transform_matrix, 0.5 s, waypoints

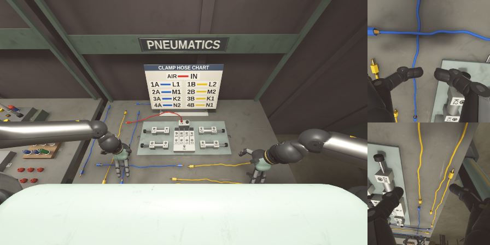R 280 -317 174, 4 23 -97, -98 -18 -9, 78, tips 0 -53 145, 23 102 129, 0 43 146, -23 99 132. L 343 332 85, 1 2 -100, 100 2 1, 16, tips 0 18 129, 23 -102 129, 0 -16 131, -23 -101 131. Base. Head 0 57. Camera 123 -1 819, 54 0 -84, 0 -100 0
right matrix: 0.197 -0.979 0.042 0.280 -0.955 -0.182 0.232 -0.317 -0.220 -0.086 -0.972 0.174; gripper: 0.078; thumb: 0.000 -0.053 0.145; index: 0.023 0.102 0.129; middle: 0.000 0.043 0.146; ring: -0.023 0.099 0.132
left matrix: -0.018 1.000 0.009 0.343 1.000 0.017 0.021 0.332 0.020 0.009 -1.000 0.085; gripper: 0.016; thumb: 0.000 0.018 0.129; index: 0.023 -0.102 0.129; middle: 0.000 -0.016 0.131; ring: -0.023 -0.101 0.131
base: 0.000 0.000 0.000
head: 0.000 0.999

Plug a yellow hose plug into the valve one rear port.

right matrix: -0.414 -0.908 0.064 0.279 -0.843 0.409 0.350 -0.215 -0.344 0.091 -0.934 0.184; gripper: 0.047; thumb: 0.000 -0.037 0.145; middle: 0.000 0.028 0.147; ring: -0.023 0.102 0.129
left matrix: 0.019 0.999 -0.050 0.231 1.000 -0.019 0.013 0.293 0.012 -0.050 -0.999 0.070; thumb: 0.000 0.017 0.129; ring: -0.023 -0.103 0.129
